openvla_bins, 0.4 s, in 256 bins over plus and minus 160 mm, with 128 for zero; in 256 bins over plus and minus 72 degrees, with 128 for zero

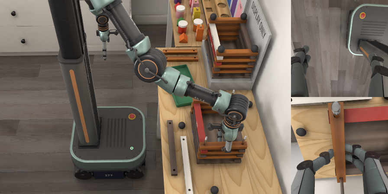R 298 181 1310, -1 62 79, -2 -79 62, 18, tips 0 -18 145, 12 17 147, -12 17 146. L -233 -283 2009, -1 64 77, 2 77 -64, 126, tips 0 75 145, 12 -74 147, -12 -74 147. Base. Camera 2044, 1 -64 -77

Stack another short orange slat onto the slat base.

128 128 128 127 128 128 37 128 105 139 128 148 136 128 148 137 128 128 128 128 128 128 255 128 128 128 128 128 128 128 128 128 128 128 128
